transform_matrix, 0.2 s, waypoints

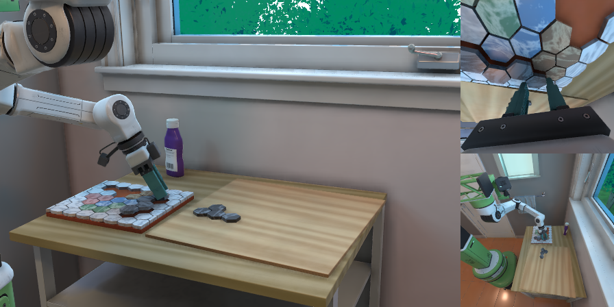R 721 10 46, 13 -42 -90, 95 30 -1, 37. Base. Camera -499 -452 496, 94 22 -27, 22 -98 -2
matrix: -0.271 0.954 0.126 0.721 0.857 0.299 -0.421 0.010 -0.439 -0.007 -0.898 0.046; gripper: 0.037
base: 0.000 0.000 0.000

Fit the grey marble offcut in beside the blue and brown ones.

matrix: -0.270 0.954 0.130 0.720 0.858 0.299 -0.418 0.010 -0.438 -0.001 -0.899 0.044; gripper: 0.025
